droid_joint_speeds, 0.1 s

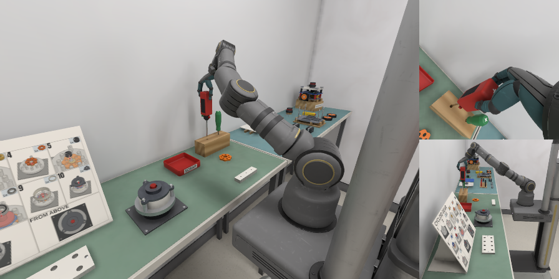R joints -22 60 -100 61 -87 -87 133, 598 -115 278, -2 -3 -100, 100 9 -2, 36, tips 15 14 105, 18 62 105, 4 62 105. Torso joints 482. Base. Camera -71 489 453, 67 -63 -39, -69 -73 -1

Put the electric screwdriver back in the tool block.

[0.00, 0.00, 0.00, 0.00, 0.00, 0.00, 0.00, 0.75, 0.000, 0.000, 0.000, 0.000, 0.000, 0.000, 0.000, 0.000, 0.000, 0.000, 0.000, 0.000, 0.00]
